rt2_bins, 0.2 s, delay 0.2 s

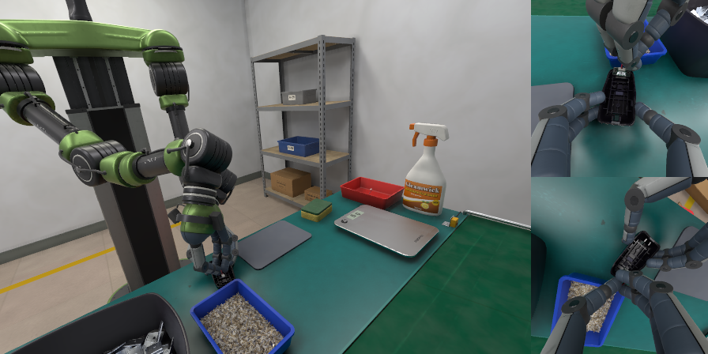R 689 58 66, -1 12 -99, -49 87 11, 0, tips 0 -5 145, 12 4 147, -12 5 147. L 634 80 24, 73 -16 -67, -21 -98 0, 39, tips 0 27 145, 12 -27 146, -12 -30 146. Camera 1085 -80 390, -77 55 -33, 60 79 -9

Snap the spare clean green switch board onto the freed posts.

0 128 128 128 128 128 128 255 128 128 128 128 128 128 128 128 128 128 128 128 128 128 128 207 128 128 129 128 128 128 128 129 127
